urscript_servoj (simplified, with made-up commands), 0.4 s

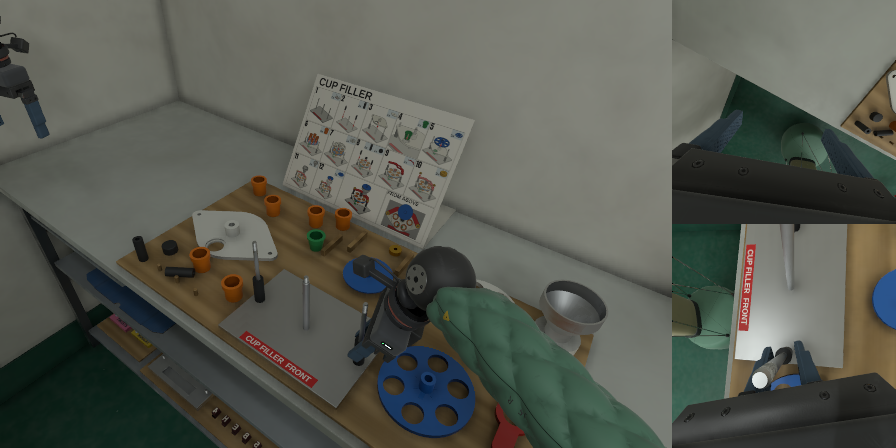R joints 107 81 -110 124 -70 67 -52, 585 -370 66, 1 45 -89, 100 -1 1, 29. L joints 114 64 -101 107 103 -97 43, 714 403 238, 0 0 -100, 0 -100 0, 110. Torso joints 526. Base. Camera 167 -450 647, 75 24 -62, 33 -94 4
right: servoj([1.8623, 1.4224, -1.9249, 2.1718, -1.2182, 1.1753, -0.9091])
right: rq_move(187)
left: servoj([1.9889, 1.1186, -1.7567, 1.8681, 1.7964, -1.6973, 0.7468])
left: rq_move(0)
set_torso([0.526])
set_base([0.000, 0.000, 0.0000])

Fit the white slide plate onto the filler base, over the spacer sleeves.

right: servoj([1.8826, 1.4403, -1.8927, 2.1638, -1.1886, 1.2267, -0.9176])
set_base([0.000, 0.000, 0.0003])
